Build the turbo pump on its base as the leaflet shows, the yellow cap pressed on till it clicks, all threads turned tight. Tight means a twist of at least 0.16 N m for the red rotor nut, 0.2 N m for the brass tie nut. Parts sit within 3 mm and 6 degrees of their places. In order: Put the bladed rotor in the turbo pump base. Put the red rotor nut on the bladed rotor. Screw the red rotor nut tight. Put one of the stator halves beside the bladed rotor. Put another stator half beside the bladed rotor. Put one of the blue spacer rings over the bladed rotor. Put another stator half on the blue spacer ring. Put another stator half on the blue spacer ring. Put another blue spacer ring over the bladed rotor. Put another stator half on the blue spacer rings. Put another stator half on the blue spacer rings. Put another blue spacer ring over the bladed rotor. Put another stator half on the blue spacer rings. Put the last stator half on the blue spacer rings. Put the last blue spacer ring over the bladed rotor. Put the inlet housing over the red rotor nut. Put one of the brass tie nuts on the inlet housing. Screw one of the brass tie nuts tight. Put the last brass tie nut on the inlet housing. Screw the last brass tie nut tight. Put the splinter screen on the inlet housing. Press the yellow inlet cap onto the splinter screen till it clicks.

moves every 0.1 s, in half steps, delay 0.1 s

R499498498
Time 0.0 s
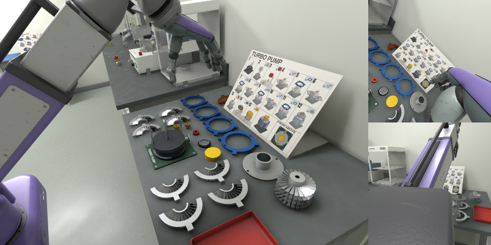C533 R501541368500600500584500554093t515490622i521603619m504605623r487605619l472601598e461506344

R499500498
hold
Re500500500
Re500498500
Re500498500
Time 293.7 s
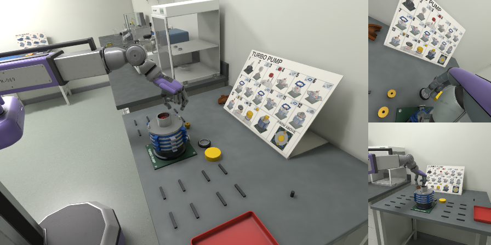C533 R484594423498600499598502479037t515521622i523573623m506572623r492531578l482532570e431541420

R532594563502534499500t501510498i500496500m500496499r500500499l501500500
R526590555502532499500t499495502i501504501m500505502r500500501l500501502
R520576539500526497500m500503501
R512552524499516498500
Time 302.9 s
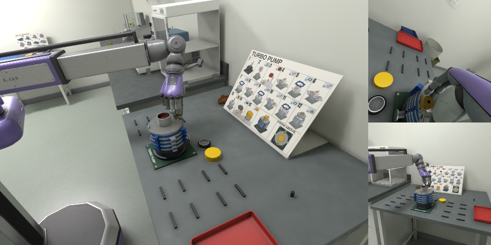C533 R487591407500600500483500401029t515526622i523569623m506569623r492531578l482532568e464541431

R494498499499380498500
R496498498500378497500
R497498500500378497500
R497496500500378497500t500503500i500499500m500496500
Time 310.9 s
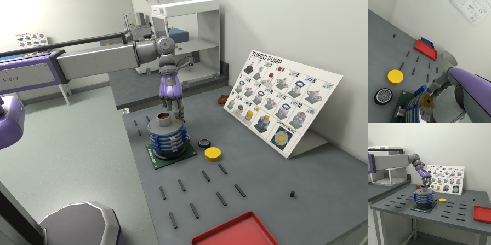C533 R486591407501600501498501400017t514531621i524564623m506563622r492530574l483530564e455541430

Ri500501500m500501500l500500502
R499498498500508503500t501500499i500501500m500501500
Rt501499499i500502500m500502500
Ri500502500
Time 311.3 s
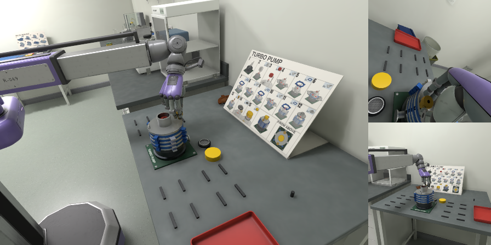C533 R486591407500600500474500403021t514529621i524565623m506565622r492531575l483530566e465541431

R497498500500476500500t501499500
R497498500502432499500t501500500
R497498500502396499500
R496496498500382500500t500499500i500501500m500501500r500500501l500501502
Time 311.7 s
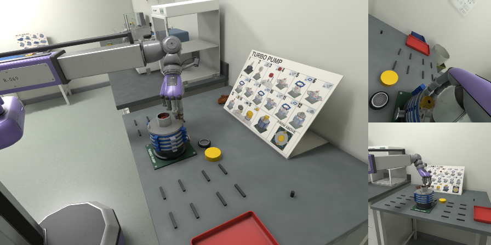C533 R486591407499600501501501400024t515528621i524567623m506567622r492531575l483530566e460541431

R497498500499378498500t500499501m500502501r499500502l499502503
R497498500500378497500i500502501l500501502
R497498500500378497500t500502501i500498501m500498501l499501503
R496496498500378497500t500505500i500495500m500495500l500501502
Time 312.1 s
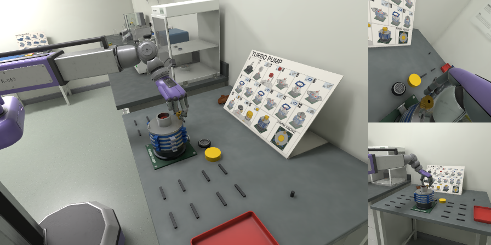C533 R486591407498600500574501433027t515527622i524569623m506568623r491531578l482532569e441541422

R499496498500404497500i500494499m500495500l500501502
R499496498503448498500t501504499i499495499m500498499
R500496500503506498500t502518493i498488497m500492496r500499497l501500498
R497498500502564499500t504531486i497482495m499486493r501499496l501499496
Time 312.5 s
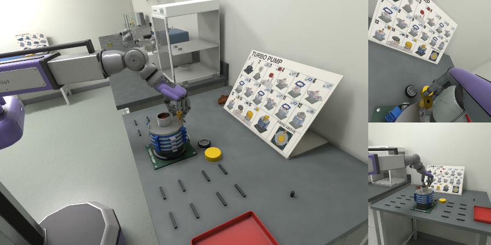C533 R486591407499600499598501479020t515530622i524564623m506564623r491531578l482532570e434541409

R498498501500604500500t505535482i497479494m499484492l502499496
R500498500500620500500i497479493m499484492r500499496l502500496
R500496500499622498500t506532484m500486494r500499496l502500496
R500496500497622500500t505528487i496483495m501489496r500499496l501499496
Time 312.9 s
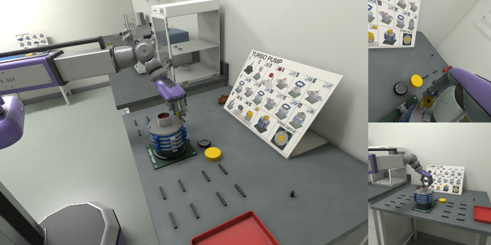C533 R486591407499600501564501423014t514532621i525562623m504561621r492530574l483531564e439541421

R502498499498622501500t503515495i497492498m501495498r500500499l500500499
R500498497500622503500t500500499i499500500m500500499r500501502l499500502
R500498497500598503500t500500499i501500500m499500499
R500498497498554501500t501500500m499501500
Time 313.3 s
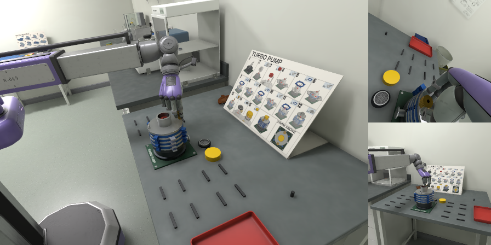C533 R486591407500600501488501401018t513530621i524564623m505562621r492530573l483531563e458541430

R499496498498494501500i500501500m500501500l500500501
R497498500501436502500t501501500i500502500m500501500
R497498500501398502500t501497499i500505500m500505500l500500501
R497498500500382500500i499505500m501507501r500500502l500501502
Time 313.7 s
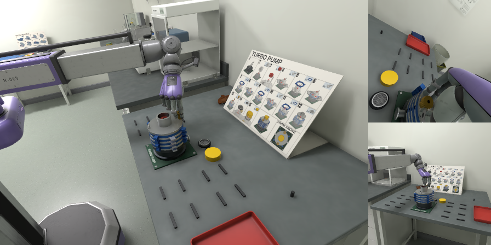C533 R486591407500600501492501400020t514529622i525564623m504564621r492530574l483531564e460541431

R497496500499378498500t501497500r500501503l500501502
R497498500500376497500t501499501m502503501l500501505
R497498500500378497500t501503501i499495500m501498501r499501502l499501505
R498498497502380499500t501505501m501496501
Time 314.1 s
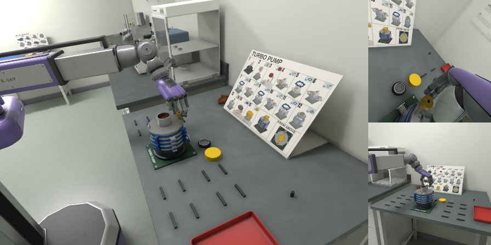C533 R486591407498600500567501426029t514526621i524569623m505570622r492531577l483532567e441541422

R499496498502402496500i500494500m500495500
R500496497502446496500t500505500i500498500m500494500
R499498498502506496500t501510497i499493499m500495498r500499498l501500500
R498500501502566499500t502524489i498487496m500490495r501499496l501499497
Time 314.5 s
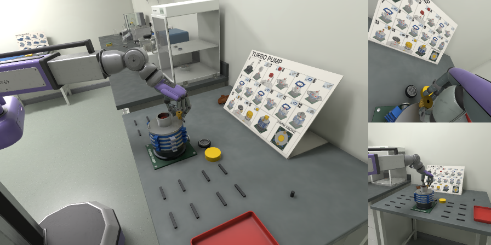C533 R486591407499600499598501479020t515529623i524564623m506564623r491532578l481532570e433541409

R498498501500604500500t503526488i498486496m499490495l502499496
R500498500500620500500t503525489i498485496m499488495r500499496l502499496
R500498497500622500500t505527488i497483495m499486494r500499496l502500496
R500498497498624501500i497483495r500499496l501499496
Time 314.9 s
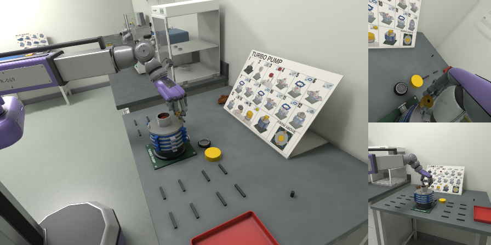C533 R486591407500600501564501423016t514532621i524563623m506563622r492531574l483531566e439541421

R499498498498624501500t502515495i498492498m500494498r500500499l500500499
R499498498498622501500t500501499i500501500m500501500r500501502l499500502
R499496498500596503500t500500499m500502500
R499496498500554503500i500501500
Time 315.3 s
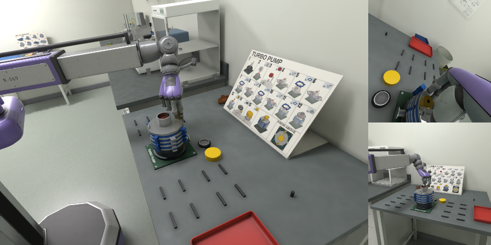C533 R486591407501600501488501401018t514530622i524564623m505563622r492531574l483531564e457541430

R499498498500518503500t501500500i500501500m500501500l500500501
Ri500502500m500501500
R499498498t501498500i500504500m500503500
R499498498500492500500i500503500
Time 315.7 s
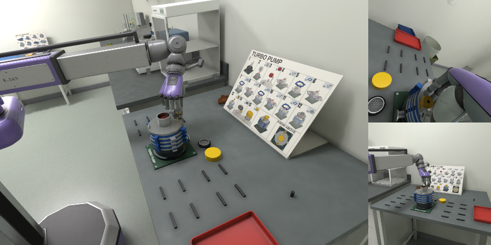C533 R486591407500600500474500403022t514529622i524565623m505565622r492531575l482531565e465541431

R499498498500456500500m500501500
R497498500500412500500
R497498500500386500500t500499500m500501500r500500501l500501503
R497496500500380500500i500501500m501501501r500500502l500501504
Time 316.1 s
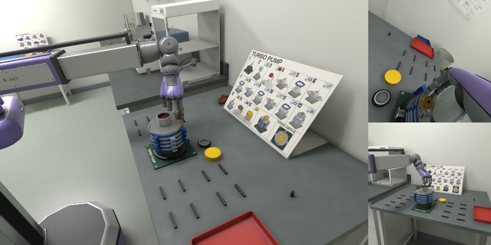C533 R486591407499600501512501401025t515527622i524568623m505567622r492531575l482531566e458541430

R497498500502378499500m501502501l500501502
R497498500500378497500t501501501i499498500m501500501r499500502l500501503
R497498500502378496500t501504500i499495500m500496500
R497496500502386496500t500505500m500495500r500500501
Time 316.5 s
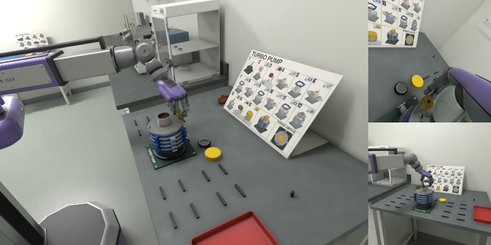C533 R486591407498600500580501441026t515527622i524568623m506568623r491531578l482532569e439541420

R498496497502424496500t500503500i500497500m500497500
R499496498500474497500t501512496i499494498m500494497r500500498l501500500
R499498498500538497500t503528488i498485496m499487494r500499496l501499497
R498498501502586499500t505538480i497479493m499482491l501499496
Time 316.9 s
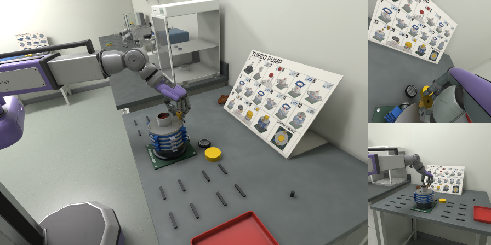C533 R486591407499600499597501476018t515531622i524564623m506563622r491531578l482532570e433541409

R500498500500614500500t506535481i497481493r500499496l502499496
R500498500500622500500i497480493r500499496l502500496
R502498499497622500500t506532483i497482494m499484493r500499496l502500496
R502496499497622500500t504524490i498487497m499489496l501500498
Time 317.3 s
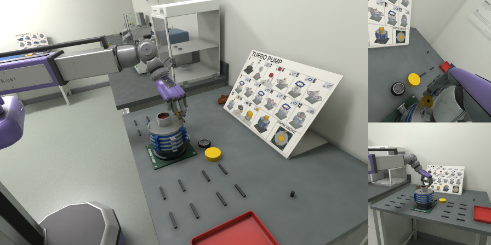C533 R486591407499600501564501423016t515532621i524563622m507563622r492530574l483531565e441541422

R502496499498622501500t501509497i498496499m499496498r500500501l500500501
R502498499498616501500t500501500i499501500m500501500r500501502l499500502
R500498497500576503500t500500499l499500502
R499498498500528503500t501500500i500501500m501501500l500500502
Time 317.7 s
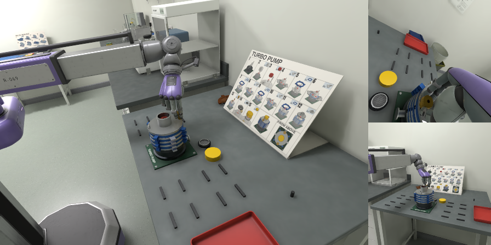C533 R486591407501600501489501401018t514530622i524564623m506564622r492530574l483531564e460541431

R498498497500462503500t501500500i500501500
R499498498500414500500t502499500i500503500m500503500
R497496500500386500500t501498499i500503500m500503499
R497496500500378500500t501498499i500502500m500502500
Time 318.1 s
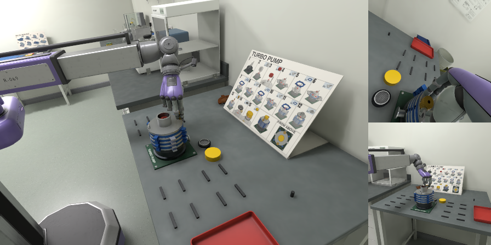C533 R486591407499600500511501401023t514528622i524566623m507566622r492531575l483531565e458541430

R497498500500378497500i500499500
R497498500500378497500t501501501i500499500m499501501r500501503l499502506
R496496498500380497500t500503501i500496500m499497501
R498496497500386497500t500504501
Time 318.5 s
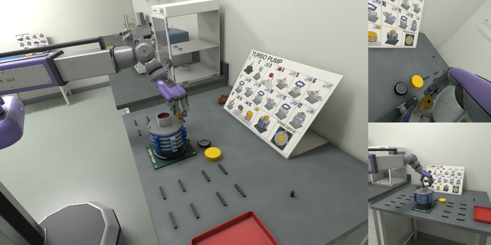C533 R486591407498600499580501440025t515527622i524567623m507568623r492531576l482531568e439541420

R498496497502424496500t500505500i500496500m500495500
R499496498502472496500t501508497i499497499m500497498l501500500
R500498500502538499500t503524490i498488497m499489495r500499496l501499497
R498500501501588502500t505536481i497481494m499483492l501499496
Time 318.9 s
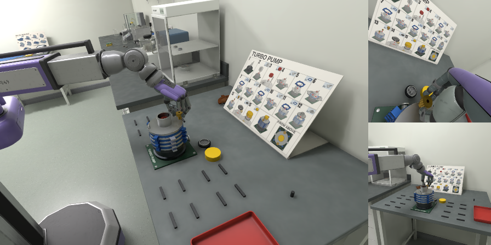C533 R486591406500600499597500477019t515530622i524565623m506564622r492532578l482532570e433541409

R500498500500614500500t505532484i498483494m499486494r500499496l502499496
R501498502499622498500t506534482i497480493m500486493r500499496l502499496
R503498500499624498500t506532483i497481494m500488494r500499496l502500496
R502498499498624501500t505524489i497487496m500491496l501500498
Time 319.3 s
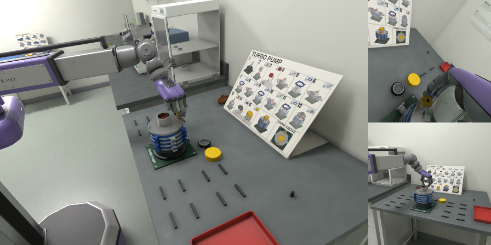C533 R486591407500600501564501423015t513532621i524563622m505561621r492531574l483531565e440541422

R502498499498622501500t503509497i499496499m499497499r500500501l500500501
R502498499498616501500t501500500i500501500m499500500r500501502
R502498499498578501500t501500500m500501500r500501502l500500503
R500498497500536503500t501500500i500501500
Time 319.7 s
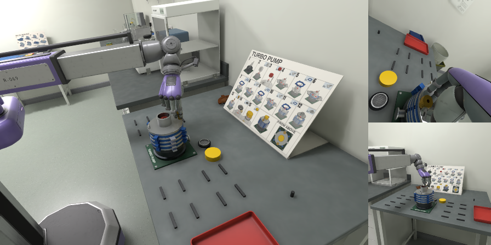C533 R486591407501600500481501402018t512530621i524564623m505562622r492530574l483531564e460541431

Rt502500500i500501500m500501500
Rt502498500i500503500m500502500
Rt502498499m500503500
R499498498500476500500i500501500
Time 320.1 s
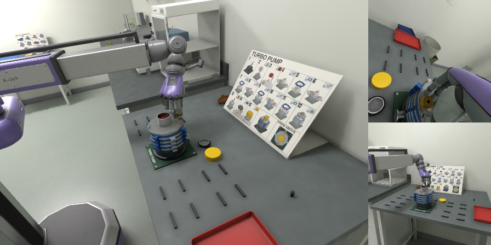C533 R486591407500600500474500404022t513528622i524566623m505564622r492531574l483531566e465541431

R499498498500432500500m500500499
R497498500500396500500t500499500m500501500r500500501l500501501
R496496501500380500500l500501502
R497496500500378497500t501499501i500501500r499500502
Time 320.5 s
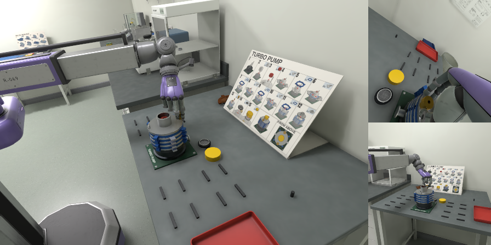C533 R486591407499600500522501402025t514527621i524567623m505566621r492531575l483531566e455541430

R497498500500378497500m501502501l499501503
R497498500500378497500t501502501i499499500m501500501r499500502l499501504
R496498498500378497500t501504500i499497500m501498501
R498496497502402496500t501505500m500497500
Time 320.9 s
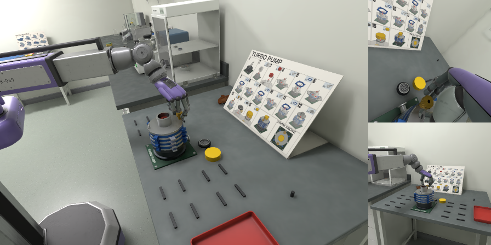C533 R486591407498600499586501449025t515527622i524567623m506567622r491531578l482532569e437541418

R499496498502446496500t500505500i500497500m500496500
R500496500502506499500t501506498m500497499r500500499
R500498500502566499500t502523491i499490498m500490496r500499496l501500498
R500498500500604500500t505537480i497482494m499483491l502499496
